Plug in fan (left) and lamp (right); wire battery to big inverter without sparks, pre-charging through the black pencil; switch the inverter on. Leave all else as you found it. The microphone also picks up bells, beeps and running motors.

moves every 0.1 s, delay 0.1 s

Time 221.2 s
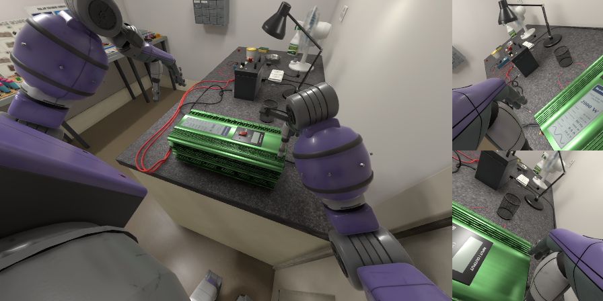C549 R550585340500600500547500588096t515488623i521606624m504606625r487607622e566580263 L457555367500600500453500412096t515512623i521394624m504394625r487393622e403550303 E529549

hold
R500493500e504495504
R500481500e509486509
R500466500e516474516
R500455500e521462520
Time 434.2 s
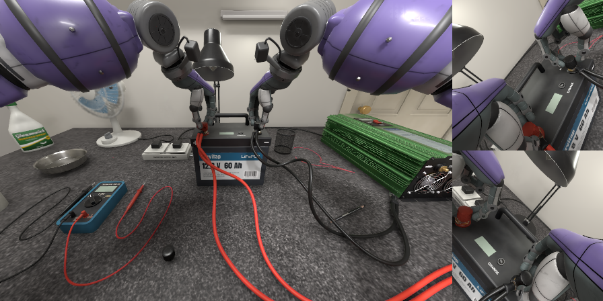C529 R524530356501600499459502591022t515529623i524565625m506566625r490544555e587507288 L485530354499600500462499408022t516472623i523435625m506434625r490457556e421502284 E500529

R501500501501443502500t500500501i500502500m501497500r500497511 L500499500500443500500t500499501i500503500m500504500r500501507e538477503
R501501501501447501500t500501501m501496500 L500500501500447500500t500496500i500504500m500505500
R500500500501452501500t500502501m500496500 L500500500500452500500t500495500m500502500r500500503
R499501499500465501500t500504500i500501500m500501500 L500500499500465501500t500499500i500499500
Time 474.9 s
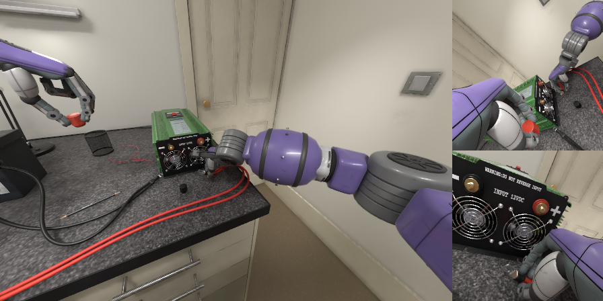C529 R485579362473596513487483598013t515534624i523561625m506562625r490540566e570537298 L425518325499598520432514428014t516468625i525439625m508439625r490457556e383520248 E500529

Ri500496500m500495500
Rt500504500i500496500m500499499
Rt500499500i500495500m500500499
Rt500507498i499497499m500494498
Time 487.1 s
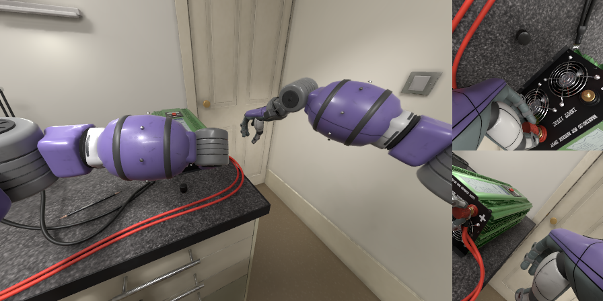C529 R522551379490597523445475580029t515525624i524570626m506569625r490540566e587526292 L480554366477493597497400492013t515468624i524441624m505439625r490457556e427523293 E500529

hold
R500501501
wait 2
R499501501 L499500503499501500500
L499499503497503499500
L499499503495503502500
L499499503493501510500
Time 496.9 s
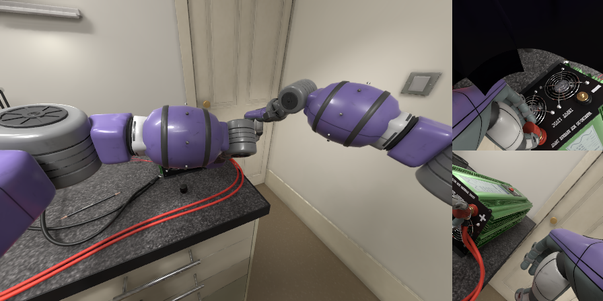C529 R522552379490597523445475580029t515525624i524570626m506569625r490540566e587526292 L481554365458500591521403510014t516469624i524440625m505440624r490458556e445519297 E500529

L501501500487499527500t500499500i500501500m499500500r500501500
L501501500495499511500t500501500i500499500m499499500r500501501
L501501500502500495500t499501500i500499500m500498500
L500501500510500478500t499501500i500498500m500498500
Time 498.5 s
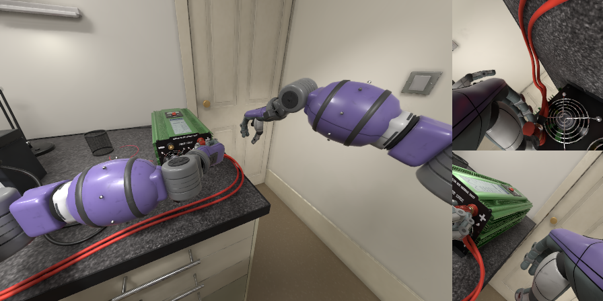C529 R522551379490597523445475580029t515525624i524570626m506569625r490540566e587526292 L482554365458501591410485458018t515471624i524439625m506438625r490460566e412549284 E500529

Lt504470488i497514495m499514493r500500497
L501500500501500499500t505468486i497515494m499515492r500500497
L501500499i497516494m499516493r500500497
Lr500500497
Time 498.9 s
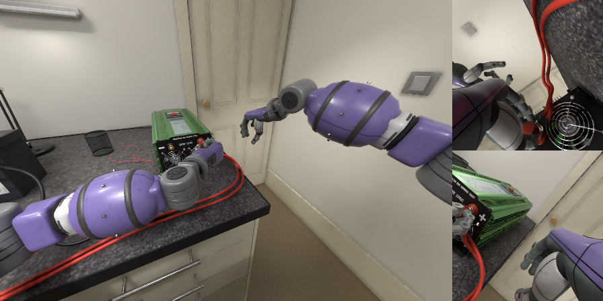C529 R522552379490597523445475580029t515525624i524570626m506569625r490540566e587526292 L482554365458501591409500458014t515468623i523440625m506439624r490460563e412554282 E500529

L501500499499500504500r500500497
L501500500496500511500t504470487m500514493r500499497
L501500500490500523500t503472488i498515494r500499497
L501500500483500538500t501474489i498514495m500512494
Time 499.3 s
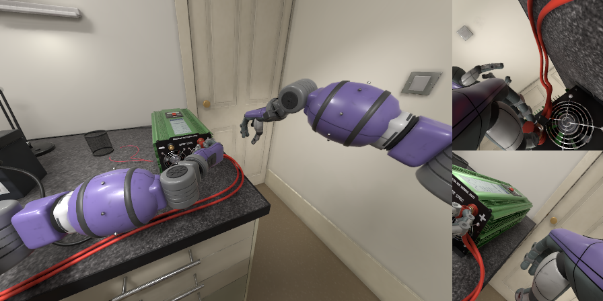C529 R522552379490597523445475580029t515525624i524570626m506569625r490540566e587526292 L482554365458500591410492458014t517468624i523439625m505440625r490459559e412552283 E500529

L501501500478500548500t501475491i498513496m500511495r500499498e519447519
L501501500477500551500t500476491i498512496m500510495
L501501500477500552500t500477492m500509496r500499499
L500500500476500551500t500479492i499510496r500499499
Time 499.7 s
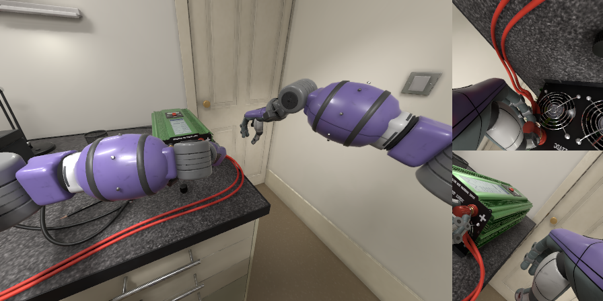C529 R522552379490597523445475580029t515525624i524570626m506569625r490540566e587526292 L482554366458499591436430470014t517469624i523440625m505440624r490458557e420532290 E500529

L501500500476500551500t499479493m500508497
Re500501500 L501501500476500553500t499480494i499509497e556473510
L501501500476500553500t499479493i498510497m500509496
L501500500477500550500t499478492i498509497m500508496
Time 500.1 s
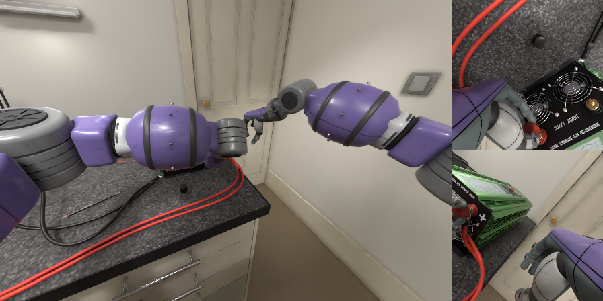C529 R522552379490597523445475580029t515525624i524570626m506569625r490540566e587526292 L482554366459500591504400502014t516470624i524440625m505440625r490457556e440519296 E500529

L501500500481500542500t499489497i499505499m500504498
L501501500488500527500t500501500i500501500m500501500
L500501500496500510500t500502500i500500499m500499500
L500501500503499495500t499502500i500499499m500499500
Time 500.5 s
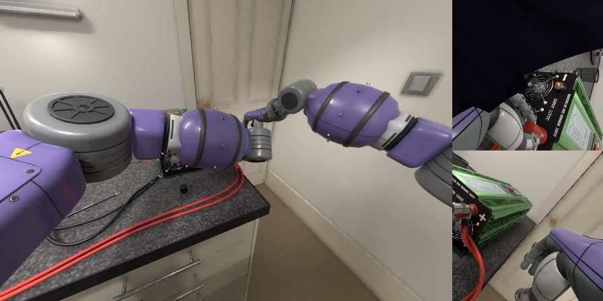C529 R522552379490597523445475580029t515525624i524570626m506569625r490540566e587527292 L482554365459501591557422527016t517470624i524439626m505439625r490457556e457517297 E500529

L500500500510499478500t499502500i500498500m500498500
L500501500516500462500t499502500i500498500m500497500
L499500500521500452500t500502500i500498500e450504497
L499500500522500449500t500501500
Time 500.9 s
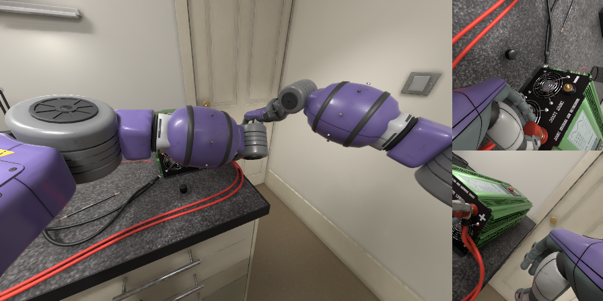C529 R522552379489597523445475580029t515525624i524570626m506569625r490540566e587527292 L482555365458501591525404512022t516473624i524436625m505436625r490457556e444518297 E500529

L500500500523500447500m500499500r500501502
L500500500523500448500t499499500i500499500m500499500r500501505
L500500500523500448500i499499500m501499500r500501505
L499500500523500447500m501499500r500501505
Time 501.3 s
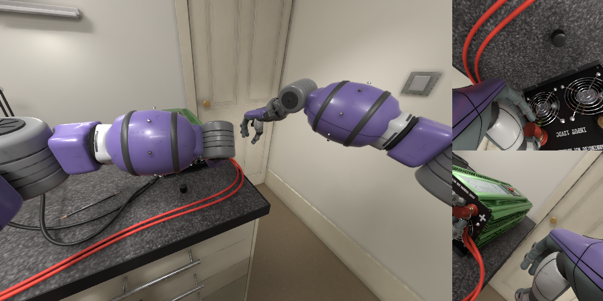C529 R522552379489597523445475580029t515525624i524570626m506569625r490540566e587526292 L482554365458501591460410482024t516474624i524435625m505435625r490458558e427525293 E500529

L499500500523500449500t499495500i499504500m501505500r500502506e467545481
L500501500523500449500
L500501500519500459500t500495500i500504500
L500502500513500473500t501493498i500501499m500502498
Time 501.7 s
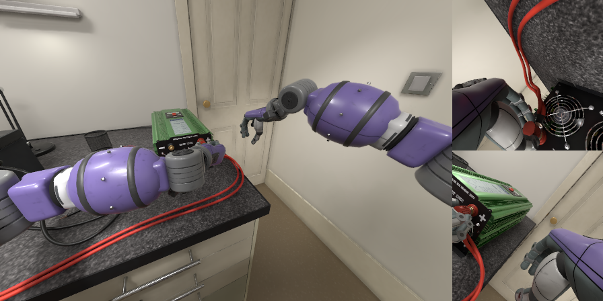C529 R522552379489597523445475580029t515525624i524570626m506569625r490540566e587526292 L482554365458501591413471460019t515471625i523437625m507438626r490460565e413544285 E500529

L500501500506500490500t503480493i499507497m499508495r500499498
L500501500498500506500t505470487i498513495m499514493r500500497
L501501500491501522500t505468486i498514495m499516493r500500497e503473509
L502501500484501538500i498515495m499517493r500500497
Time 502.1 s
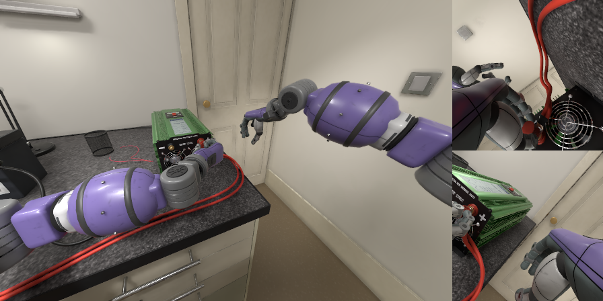C529 R522552379490597523445475580029t515525624i524570626m506569625r490540566e587526292 L481554365458501591410492458015t514468624i524438624m506438625r490460564e412551283 E500529

L501501500479500549500t504468486m499516493r500500497
L501501500476500553500r500500497
L501501500475500554500t503470487i497513495m499514493r500499497
L501501500476500552500t502473489i497511496m500512494r500499497e547460516
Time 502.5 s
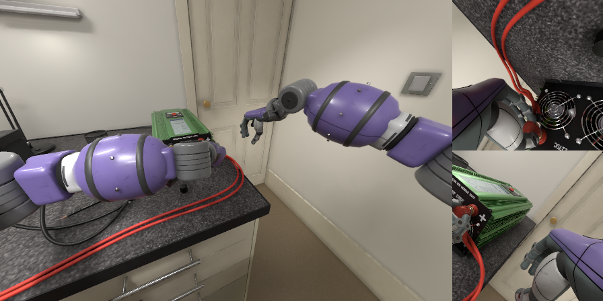C529 R522552379490597523445475580029t515525624i524570626m506569625r490540566e587526292 L482554366458499591435430470014t516468624i524439625m506439625r490460560e419532290 E500529

L501501500476500553500t501476491i498509497m500510496
L501501500476500553500t500477491m500509496r500499498
L500501500476500552500t500478492i499509497
L500501500476500552500t500480492i499508497m500508496r500499499
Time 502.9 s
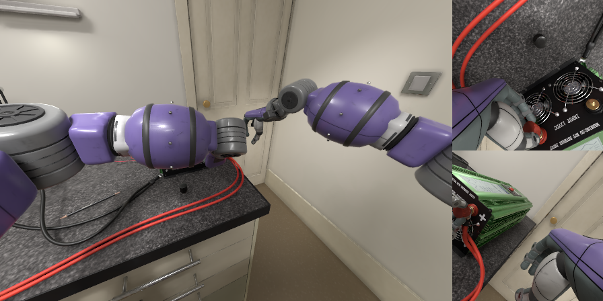C529 R522552379490597523445475580029t515525624i524570626m506569625r490540566e587526292 L482554366459500591502400501014t517468624i524439625m506439625r490459557e439518296 E500529

L500501500481500543500t500489497i499504499m500504498
L500501499488499527500t500499500i499500500m500500501r500501501
L500501499495499511500t500501500i500499500m500499500r500501501
L500501500502500495500t500501500i500499500m500498500e496496499
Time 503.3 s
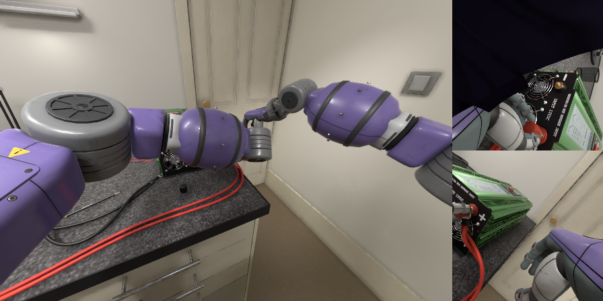C529 R522552379490597523445475580029t515525624i524570626m506569625r490540566e587526292 L482554365458501591557422527016t517470624i524438625m506439625r490458556e457517297 E500529

L500500500510500478500t499501500i500498500m500498500
L500500500517500462500t499501500i500497500m500497500
L499501500521500452500t499502500
L499500500522500448500t500501499i500499500
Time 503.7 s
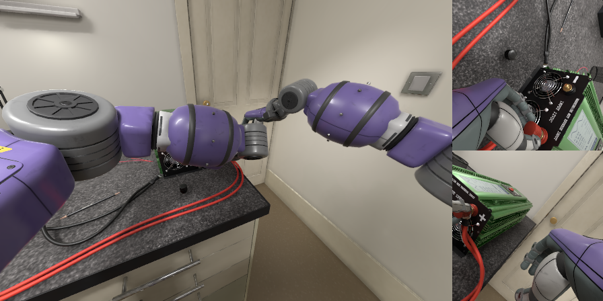C529 R522552379489597523445475580029t515525624i524570626m506569625r490540566e587526292 L482554365458500591524404511022t516472625i524435625m506436625r490459557e443517296 E500529

L500500500522500448500i500501500
L500500500523500448500e449525488
L500500501523500449500m500499500r500500502
L500500500523500448500
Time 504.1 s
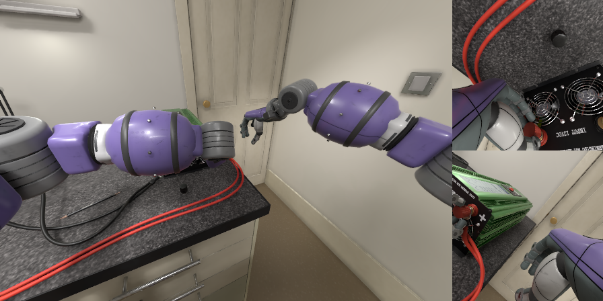C529 R522552379489597523445475580029t515525624i524570626m506569625r490540566e587526292 L482555365458501591460410482023t516473624i524435625m506435625r490459557e427524293 E500529

L499500500523500448500t499497500i500503500m500505500r500501509
L500500500523500450500t499497501m500505500
L500501500519500458500t499497501i500503501e486545484
L500501500513501474500t499500500i500499500m500501500r500500501
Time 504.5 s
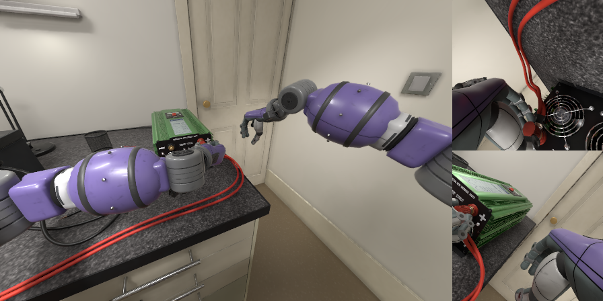C529 R522552379490597523445475580029t515525624i524570626m506569625r490540566e587527292 L482554366458501591413471460019t515472624i524438625m506438625r490460565e413544285 E500529

L500500500507500487500t501487496i499505498m500506497r500500498
L500500500503500495500t503475490i498511495m500512494r500500497
Lt504476491r500500497
Li498511497m499513495r500500497
